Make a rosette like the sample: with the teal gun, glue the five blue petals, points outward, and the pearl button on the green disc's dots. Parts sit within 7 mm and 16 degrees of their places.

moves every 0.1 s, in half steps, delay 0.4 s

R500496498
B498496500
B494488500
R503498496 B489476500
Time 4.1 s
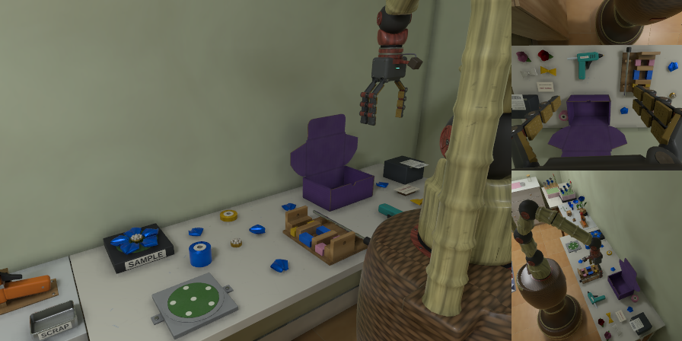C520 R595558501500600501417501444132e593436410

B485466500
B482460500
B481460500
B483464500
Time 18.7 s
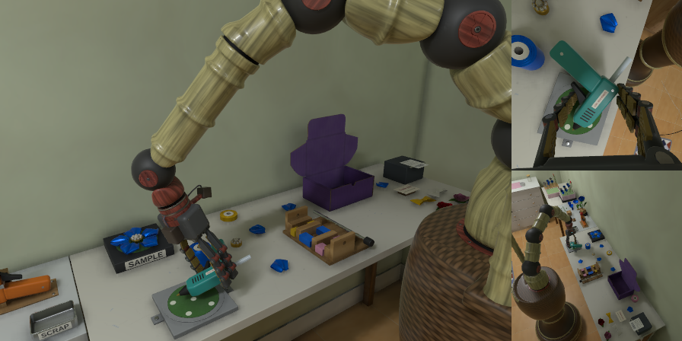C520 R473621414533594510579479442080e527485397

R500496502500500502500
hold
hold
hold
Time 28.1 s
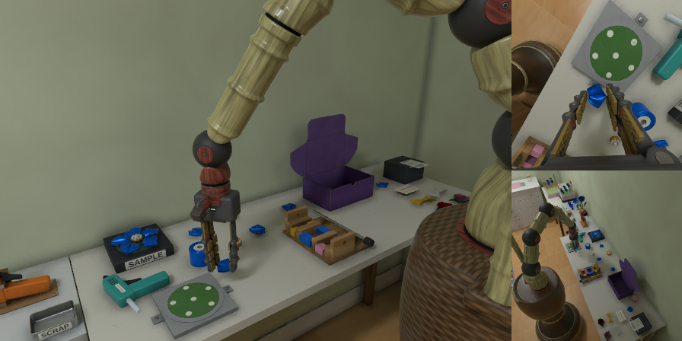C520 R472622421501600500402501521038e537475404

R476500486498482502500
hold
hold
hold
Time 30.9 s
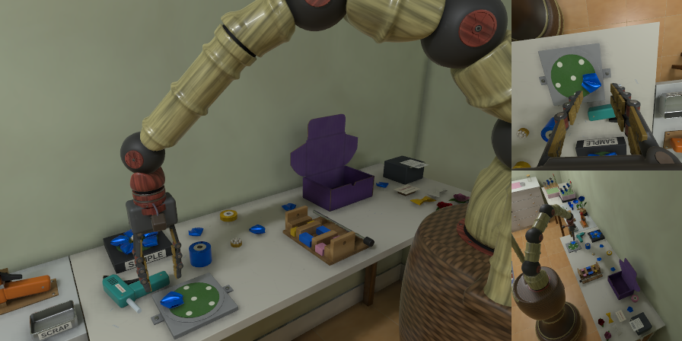C520 R443615411500600500420500440059e526485399

R442538522500444502500
R463524515500462502500
R483508508502480502500
hold
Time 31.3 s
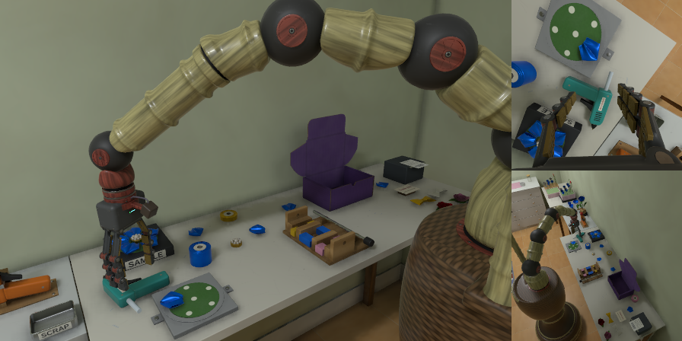C520 R424621417501600500468500405092e515505402

R502496498500500502500
hold
hold
hold
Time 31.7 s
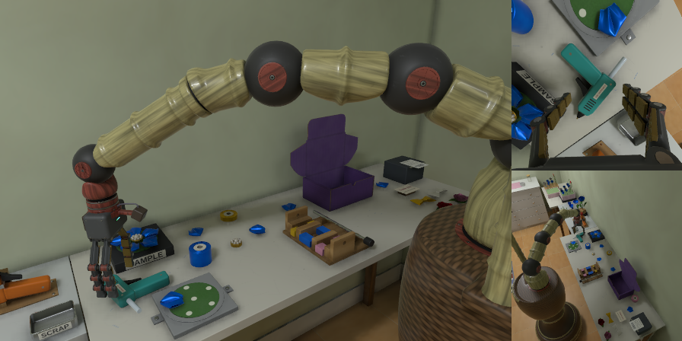C520 R417626420501600500492500400100e512514403

R504516499500502500500
R504536499500504500474
R504546499
R502536500
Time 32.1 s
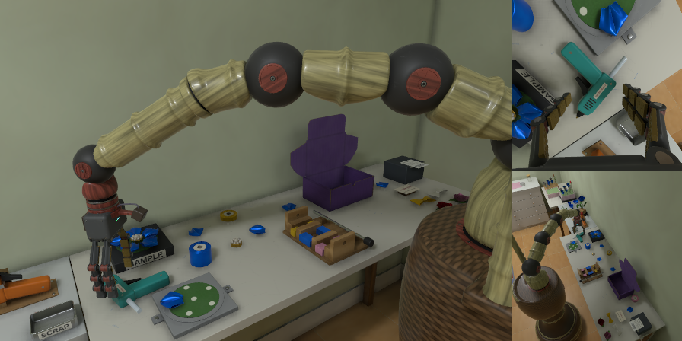C520 R417626420500600500491500400100e512514404

R502516500
hold
hold
hold
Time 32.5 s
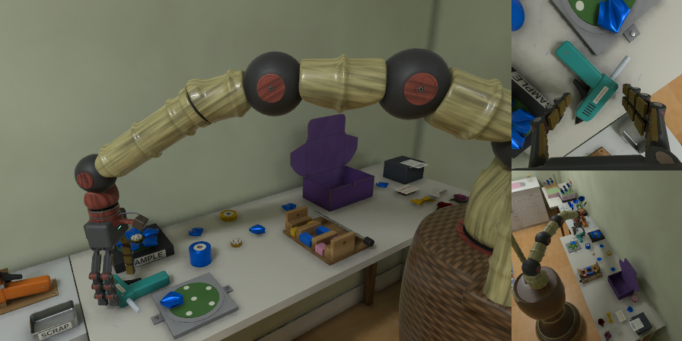C520 R417633420501600500490500401100e511520404

hold
hold
hold
R508478499
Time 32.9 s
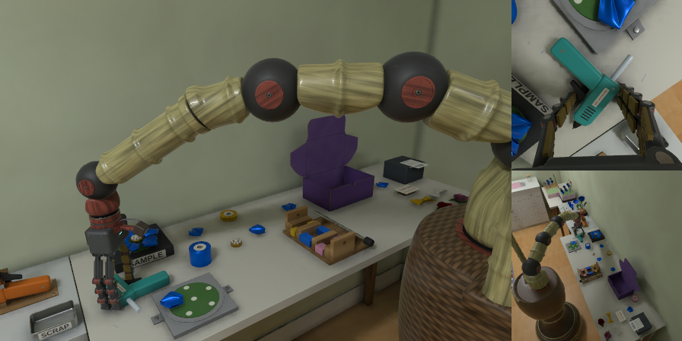C520 R417635420500600500490500401080e511520404

R518458499500494500500
R552446494496482497500
R590450491495468493500
R619456489494458489500
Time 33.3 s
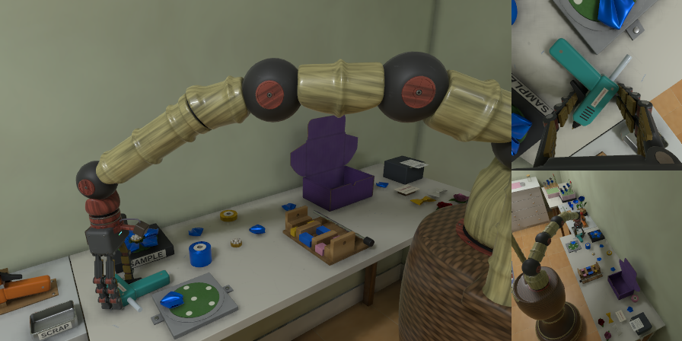C520 R417635420500600500490500401079e511520404

R626452493492452487500
R626448493492450483500
R624446494495448481500
R622444494497446481500
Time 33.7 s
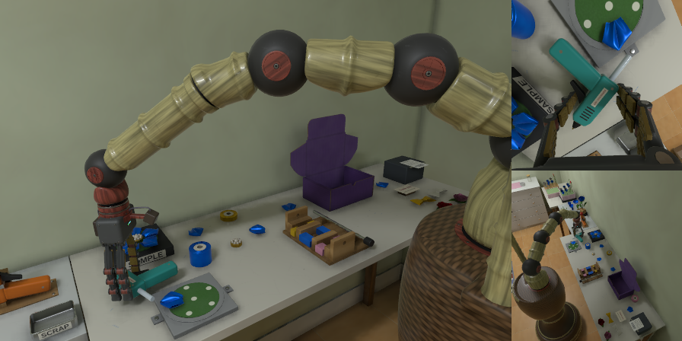C520 R429627419502600498505498400079e518501404

R624444494497444481500
R628456495497440479500
R628472497501436478500
R620506496503436478500
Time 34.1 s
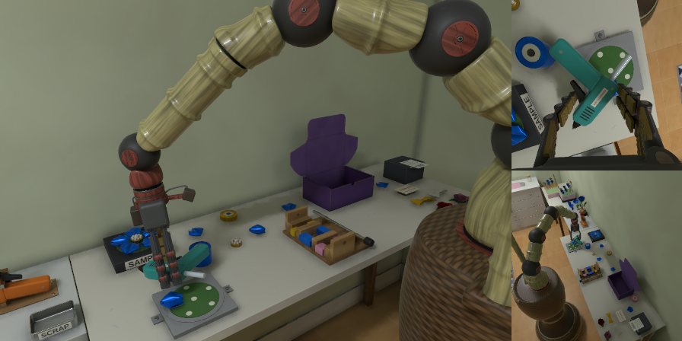C520 R454618417513599497539492408079e528484403

R600532497505442481500
R567544496504460484500
R536536499503478490500
R514520500501490496500
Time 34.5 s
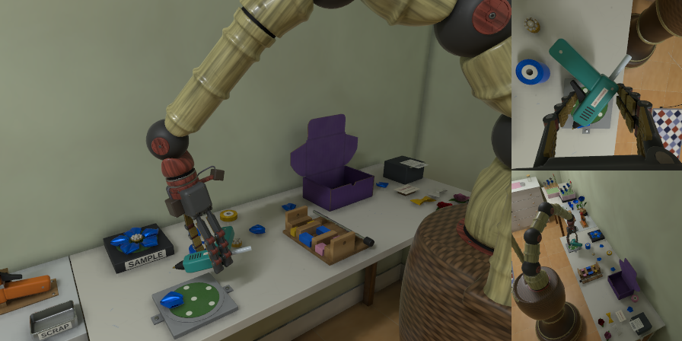C520 R479612416525597504571485432079e537473399

R508506499500496500500
hold
hold
hold
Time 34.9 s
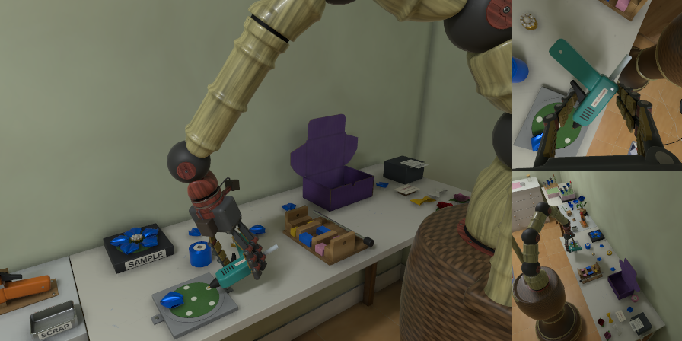C520 R490620416532594514584479451078e536475397

R502506500500500500490
R506516501
R508514499
hold
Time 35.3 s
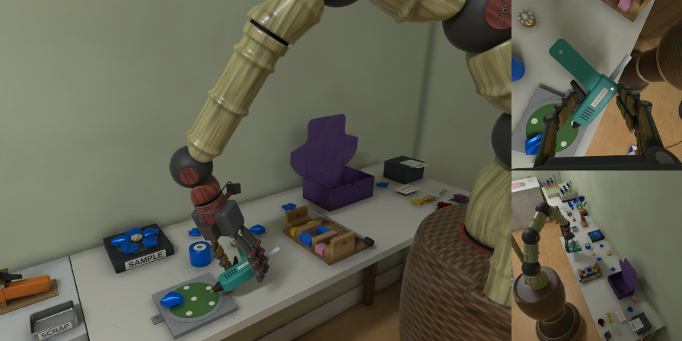C520 R491620415531594514585479452078e536475397

Re484502500
hold
hold
R502496500
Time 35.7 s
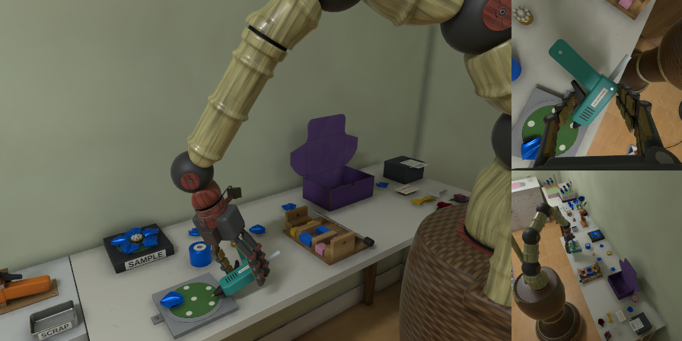C520 R491623416532594513585478452075e535477397

hold
hold
hold
R502494500502500500509
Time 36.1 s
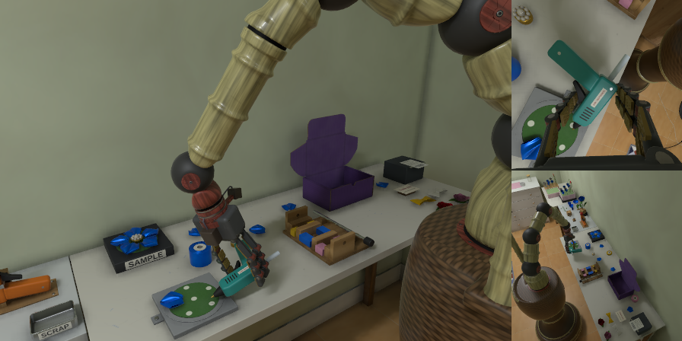C520 R491623415531594514585479452075e535476397

hold
hold
R502496498
hold
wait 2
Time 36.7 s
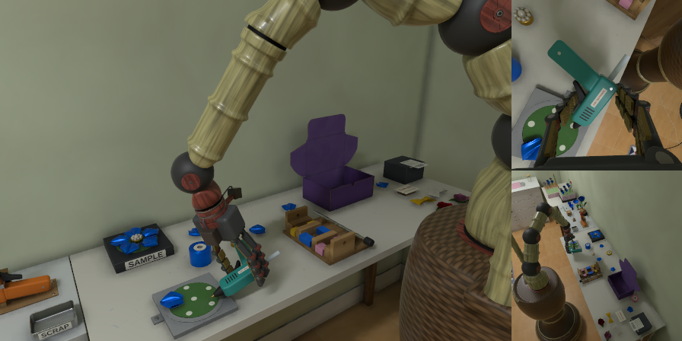C520 R491623416531594514585479452079e535476397

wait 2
R504480503500502502500
R505468509499506504500
R508482527496522514500
R513512550493540523500
R518534571491554533500
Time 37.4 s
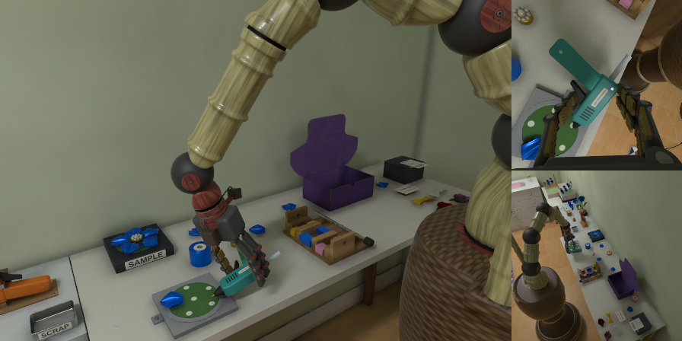C520 R491623416531594514585479451078e535476397

R517538579494558538500
R516538571499554534500
R514536557502544529500
R509534532504526517500
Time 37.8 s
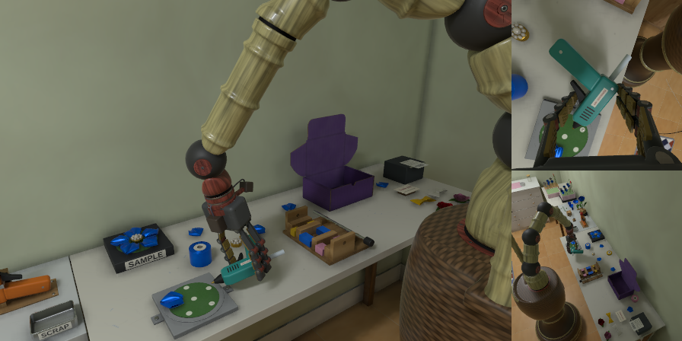C520 R493624424520598504573488433079e540472406

R504530511503510507521
R502522498
hold
R502498500
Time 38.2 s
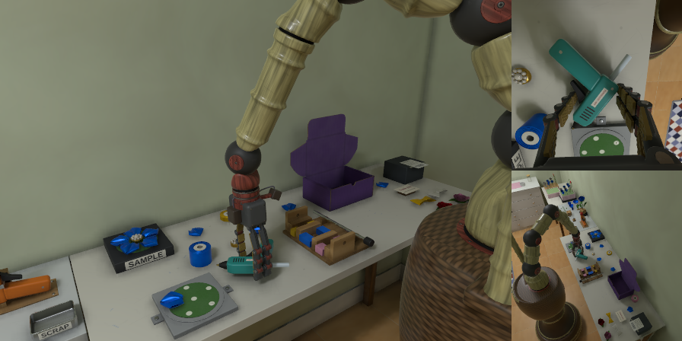C520 R495632436500600500551499414079e545473416

hold
hold
hold
hold
